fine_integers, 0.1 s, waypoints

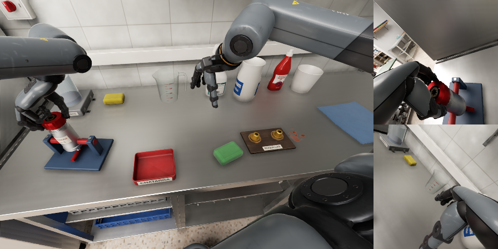R 481 -253 226, 0 0 -100, 100 5 0, 96, tips 17 -13 122, 29 106 123, 6 107 125, -18 107 121. L 592 203 189, -1 1 -100, 25 -97 -1, 51, tips 16 -13 124, 27 -80 125, 6 -80 125, -13 -42 57. Base. Head -24 46. Camera 124 -32 512, 64 -28 -72, -40 -92 0
48130,-25256,22579,21691,22726,-80,9600,1685,-1272,12193,2906,10598,12349,560,10701,12461,-1797,10680,12108,59208,20315,18936,-31091,-3891,102,5059,1624,-1287,12363,2660,-8034,12473,560,-7958,12473,-1347,-4210,5721,0,0,0,-4149,8019

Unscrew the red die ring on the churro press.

48215,-25229,22483,21693,22726,-79,9600,1682,-1267,12194,2905,10593,12350,560,10697,12462,-1797,10676,12109,59196,20331,18913,-31096,-3331,135,3771,1624,-1383,12363,2660,-8037,12473,560,-7961,12474,-1324,-4130,5762,0,-3,-2,-4119,8008
